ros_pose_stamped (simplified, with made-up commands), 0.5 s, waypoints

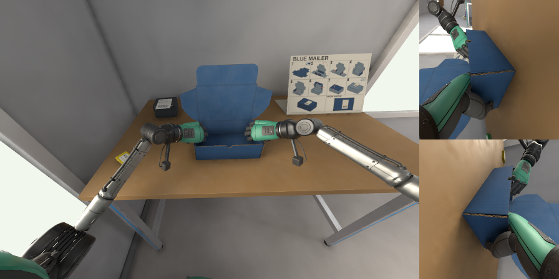R 644 -80 27, 69 10 -72, -12 99 3, 4, tips 10 39 123, 22 57 124, 4 59 125, -13 59 122, -27 60 109. L 597 164 35, 73 14 -67, -22 98 -4, 5, tips 12 -39 122, 22 -58 124, 5 -59 124, -12 -60 122, -28 -61 110. Base. Camera 155 16 419, 74 15 -65, 18 -98 -3
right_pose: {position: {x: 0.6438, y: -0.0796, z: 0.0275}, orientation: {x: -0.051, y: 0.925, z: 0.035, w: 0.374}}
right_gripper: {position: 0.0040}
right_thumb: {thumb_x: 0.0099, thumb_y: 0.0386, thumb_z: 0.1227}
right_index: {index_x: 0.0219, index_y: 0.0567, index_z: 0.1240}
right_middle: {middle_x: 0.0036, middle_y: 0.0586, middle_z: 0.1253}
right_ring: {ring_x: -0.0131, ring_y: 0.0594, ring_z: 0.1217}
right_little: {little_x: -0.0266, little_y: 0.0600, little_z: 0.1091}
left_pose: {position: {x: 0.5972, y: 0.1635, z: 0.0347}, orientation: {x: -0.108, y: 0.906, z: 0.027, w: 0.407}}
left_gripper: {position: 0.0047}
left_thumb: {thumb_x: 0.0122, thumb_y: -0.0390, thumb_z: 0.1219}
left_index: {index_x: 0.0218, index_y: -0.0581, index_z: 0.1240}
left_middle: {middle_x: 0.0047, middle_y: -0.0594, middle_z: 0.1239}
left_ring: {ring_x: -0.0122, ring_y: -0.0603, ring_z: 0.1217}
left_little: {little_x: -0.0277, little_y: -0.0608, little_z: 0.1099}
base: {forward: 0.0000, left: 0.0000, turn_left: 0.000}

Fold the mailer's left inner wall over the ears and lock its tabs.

right_pose: {position: {x: 0.6438, y: -0.0795, z: 0.0263}, orientation: {x: -0.049, y: 0.925, z: 0.037, w: 0.374}}
right_gripper: {position: 0.0136}
right_thumb: {thumb_x: 0.0103, thumb_y: 0.0322, thumb_z: 0.1231}
right_index: {index_x: 0.0207, index_y: 0.0633, index_z: 0.1242}
right_middle: {middle_x: 0.0038, middle_y: 0.0640, middle_z: 0.1254}
right_ring: {ring_x: -0.0132, ring_y: 0.0658, ring_z: 0.1218}
right_little: {little_x: -0.0265, little_y: 0.0661, little_z: 0.1091}
left_pose: {position: {x: 0.5973, y: 0.1633, z: 0.0340}, orientation: {x: -0.109, y: 0.905, z: 0.026, w: 0.410}}
left_gripper: {position: 0.0146}
left_thumb: {thumb_x: 0.0121, thumb_y: -0.0319, thumb_z: 0.1222}
left_index: {index_x: 0.0220, index_y: -0.0637, index_z: 0.1243}
left_middle: {middle_x: 0.0047, middle_y: -0.0647, middle_z: 0.1240}
left_ring: {ring_x: -0.0122, ring_y: -0.0665, ring_z: 0.1218}
left_little: {little_x: -0.0276, little_y: -0.0669, little_z: 0.1097}
base: {forward: -0.0001, left: 0.0000, turn_left: 0.000}
